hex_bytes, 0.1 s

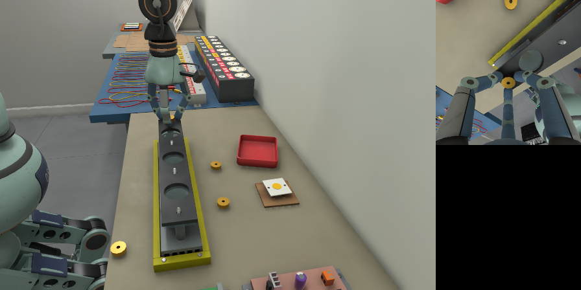R -113 312 637, 0 100 0, -86 0 -51, 25, tips 0 -20 147, 18 10 147, -19 10 147. Base. Camera 414, 1 52 85, 100 -1 0

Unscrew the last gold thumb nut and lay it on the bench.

80080080080880A81BF478008008007E37F37FA81A7F07FE800800800
